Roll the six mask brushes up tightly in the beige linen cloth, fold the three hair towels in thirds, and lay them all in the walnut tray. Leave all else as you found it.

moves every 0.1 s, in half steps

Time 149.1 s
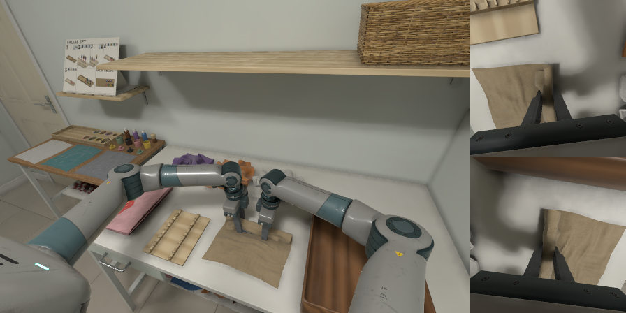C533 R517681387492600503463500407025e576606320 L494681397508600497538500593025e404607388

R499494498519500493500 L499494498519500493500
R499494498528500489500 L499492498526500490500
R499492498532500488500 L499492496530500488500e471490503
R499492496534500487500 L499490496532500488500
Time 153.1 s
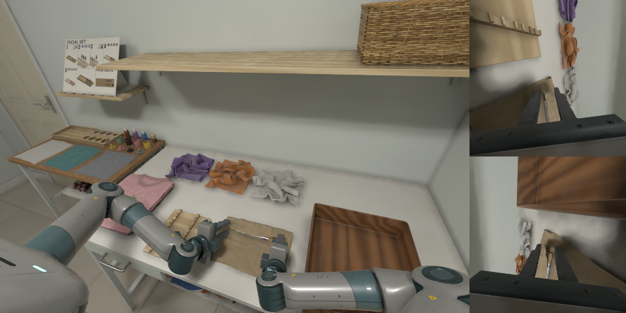C533 R529675375524548584482588455035e591620300 L479675395541548577518413545035e382622384

R513498489
hold
hold
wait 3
R495486487 L495486487e503490503
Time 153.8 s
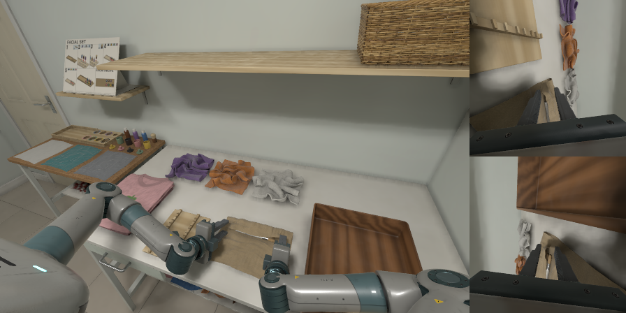C533 R530675374524548584482588455035e593620298 L478675395541548577518413545035e380621384

R489476478498500501500 L491476478
R486472475492500501500 L491472471494500502500
R484476476486500503500 L494478472488500507500
R483482479479502506500 L496482474480500510500
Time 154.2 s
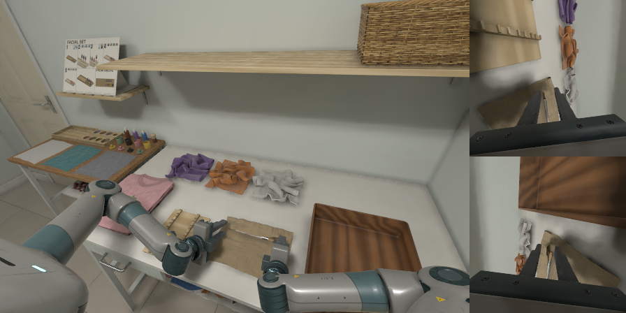C533 R529672371524551583481586452035e593617299 L477672392540551576519414547035e381619385

R481486478475502508500e497460520 L498486473476498511500
R477486474471502509500 L498486468471498513500
R476486471468502510497 L499486464470498516497
R472488468464502512500 L497486460466498517500
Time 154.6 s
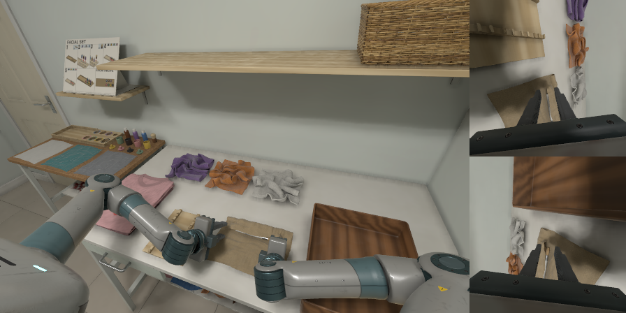C533 R525670367522564573477577440032e592611302 L477670387535564568525424560032e383613386

R471490464462502513500 L496490457464498518500e517456511
R468490463460502513500 L495490455462498519500e519452510
R468492461460502513500 L495492455462498519500
R468494461458502514500 L496494452460498520500
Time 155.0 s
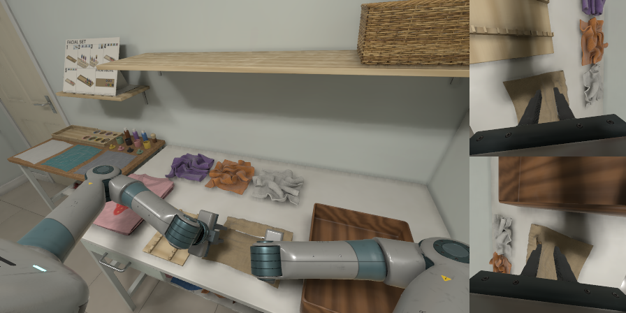C533 R521668361518580557471560425032e591604305 L476668380527580553531440574032e386606388

R468498461458502514500 L496498450460498520500
R468500461458502512500 L494502451460498520500
R470506460458502512500 L495506453460498520500
R470508462458500514500 L495510455462498519500
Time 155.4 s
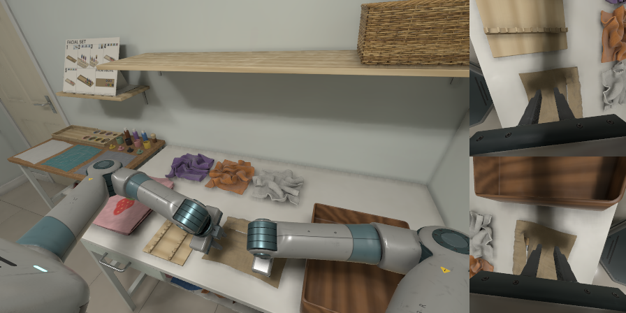C533 R516668355512592536466538414032e589600308 L476669373517592534536462585032e389602388

R471514464460502513500 L496516457462498517500
R475518469462502513500 L498520462463498516500
R478524472464502512500e491508510 L496524467465498516500
R483526479466502511500 L497526475467500515500
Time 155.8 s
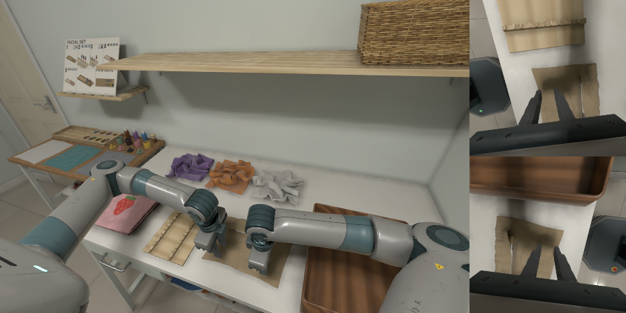C533 R511672350505599515463516408032e587600310 L475672366507599514537485592032e392603388

R487528484470500512500 L497526482471500513500
R491528488479500508500 L499526487480500510500
R495526493489500504500 L500524494
L499516496
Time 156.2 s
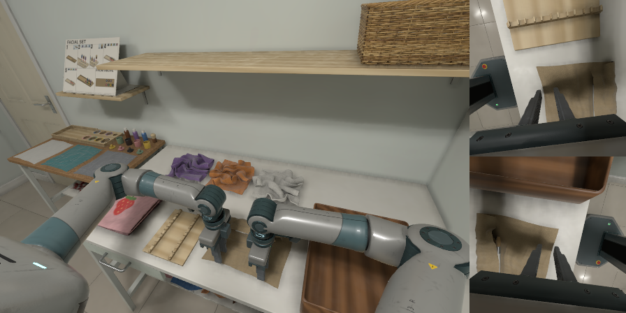C533 R510676348500600501463501407032e586603311 L475676364501600501538499593032e394606388

hold
L497502499500500500500
R499500498
hold
